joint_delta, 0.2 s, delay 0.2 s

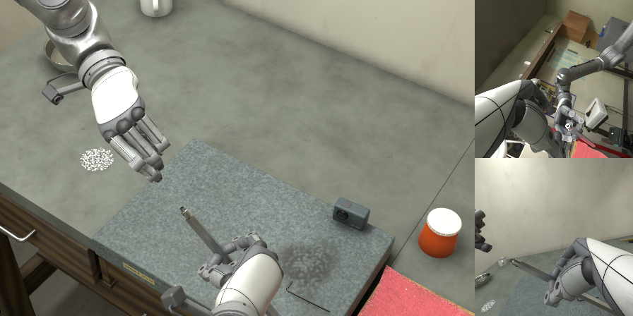R joints 65 54 -21 99 107 -64 39, 661 -117 285, -26 76 -60, 86 47 21, 0, tips 18 40 122, 19 62 124, 7 49 67, -11 46 60. L joints 151 57 -124 99 -146 -21 -102, 590 -38 380, 53 -47 -71, 8 86 -50, 20, tips 16 -25 122, 17 -76 123, 7 -47 80, -11 -43 71. Torso joints 632. Camera 565 -689 1092, 14 67 -73, 98 -18 2

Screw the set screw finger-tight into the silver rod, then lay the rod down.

R549468420541424467474500t496530483i505474483m500500500r500500500 L583594403545465424517501t500500500m500500500r500500499
